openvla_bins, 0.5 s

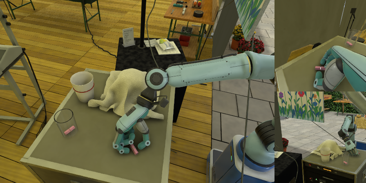R -12 208 610, 14 97 21, -95 19 -23, 17, tips 20 31 128, 20 79 129, 7 52 87, -12 48 78, -25 46 71. Camera 571, 3 -72 -69

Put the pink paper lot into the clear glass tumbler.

128 128 128 128 128 128 24 129 131 129 128 127 129 128 128 129 128 128 128 128 128 128
